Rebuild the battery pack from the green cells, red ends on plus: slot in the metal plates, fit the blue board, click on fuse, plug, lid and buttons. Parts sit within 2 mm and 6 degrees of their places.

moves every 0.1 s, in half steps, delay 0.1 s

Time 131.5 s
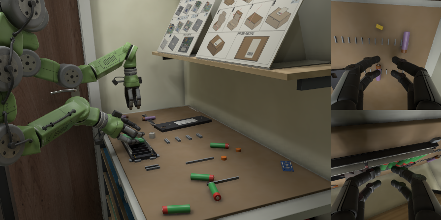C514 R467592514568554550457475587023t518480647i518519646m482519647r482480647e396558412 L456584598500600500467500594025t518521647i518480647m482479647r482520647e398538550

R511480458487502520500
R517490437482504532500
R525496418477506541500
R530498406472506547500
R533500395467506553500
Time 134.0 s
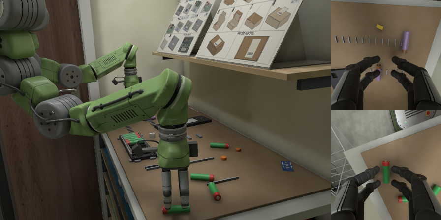C514 R499593402500600500499500600025t519480647i518520646m482520647r482480647e429548430 L456584598500600500467500594025t518521647i518480647m482479647r482520647e397538550

hold
hold
R497510500
R499522502500500497500t500503500i500498500m500497500r500503500
R499526502t500505500i500495500m500495500r500505500
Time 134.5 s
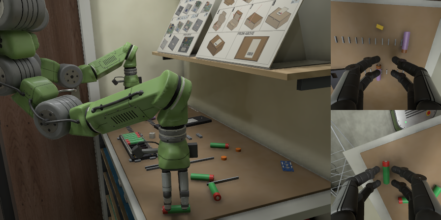C514 R499595402500600500499500600024t519480647i518520646m482520647r482480647e429548430 L456584598500600500467500594025t518521647i518480647m482479647r482520647e397538550

R499522502t500505500m500495500r500505500
R497514500t500505500i500495500m500495500r500506500
Ri500495500m500495500r500506500
Rt500504498i500495498m500495498r500505498
Rt500509496i500488495m500487495r500512495
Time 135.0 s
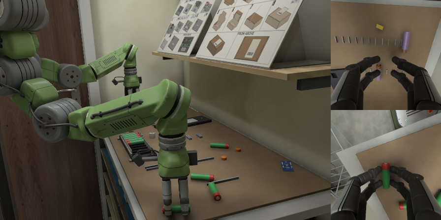C514 R499599402501600500499500600015t519485647i518516647m482516647r482485648e428551430 L456584598500600500467500594025t518521647i518480647m482479647r482520647e397538550

Rt500513494i500481492m500481491r500519491
Rt500514494i500481492m500480491r500520491
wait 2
R498494499
R497488500
R497476503
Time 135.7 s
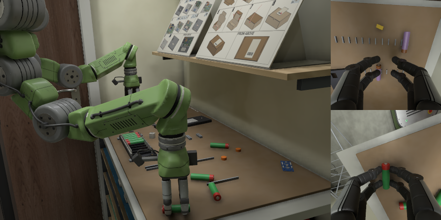C514 R499599402501600500499500600013t519486646i518515646m482514646r482486647e428551430 L456584598500600500467500594025t518521647i518480647m482479647r482520647e397538550

R496466512500498500500
R487462536502496501500
R478464562506494502500
R471474587506494502500
R467484605507492503500
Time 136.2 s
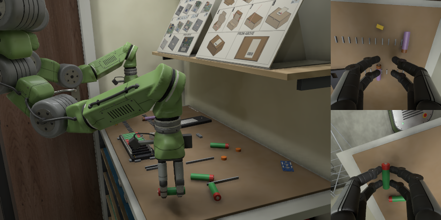C514 R496590411500600502496498600013t519486646i518515646m482514646r482486647e426548432 L456584598500600500467500594025t518521647i518480647m482479647r482520647e397538550

R463490616507490503500e457492525 Le502502501
R462490618510490503500
R460492620510490503500
R461494622510490503500
R462496621510490503500
